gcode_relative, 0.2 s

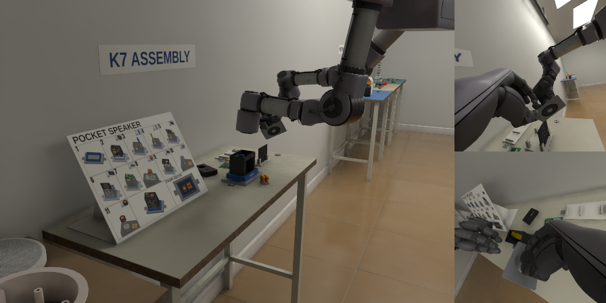R 507 -27 178, -66 63 -41, 75 48 -46, 25, tips 15 25 124, 22 65 125, 5 65 125, -12 42 56, -28 39 51. L 479 57 208, 19 -76 -62, -61 40 -68, 22, tips 15 -28 124, 22 -65 126, 5 -65 125, -11 -40 66, -27 -38 60. Base. Camera -395 1158 491, 67 -69 -27, -72 -70 0

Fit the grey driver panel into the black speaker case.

T1 G91 G1 X0.0 Y0.0 Z0.0 A0.0 B0.0 C0.0 S10.6
T2 G91 G1 X4.2 Y-14.1 Z-2.7 A-1.0 B-1.8 C-3.6 S22.1
